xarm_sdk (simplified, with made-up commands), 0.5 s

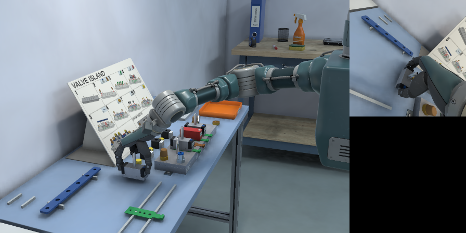R 602 34 41, 1 0 -100, 100 10 1, 69, tips 16 6 125, 24 90 125, 6 90 125, -10 43 56, -22 42 51. Base. Camera 52 859 556, 42 -84 -34, -89 -45 -1
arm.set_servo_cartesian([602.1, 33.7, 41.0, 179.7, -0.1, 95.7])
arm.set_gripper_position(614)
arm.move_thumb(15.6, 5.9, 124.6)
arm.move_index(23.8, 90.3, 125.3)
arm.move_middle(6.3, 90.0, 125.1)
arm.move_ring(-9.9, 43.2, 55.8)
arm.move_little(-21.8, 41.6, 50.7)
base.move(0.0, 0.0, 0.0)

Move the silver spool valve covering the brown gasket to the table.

arm.set_servo_cartesian([603.3, 34.1, 30.2, 179.4, -0.2, 95.6])
arm.set_gripper_position(655)
arm.move_thumb(15.4, 2.6, 124.5)
arm.move_index(23.9, 93.0, 125.3)
arm.move_middle(6.4, 92.8, 125.3)
arm.move_ring(-10.0, 43.5, 55.6)
arm.move_little(-21.4, 41.6, 50.7)
base.move(0.0, -0.2, 0.0)
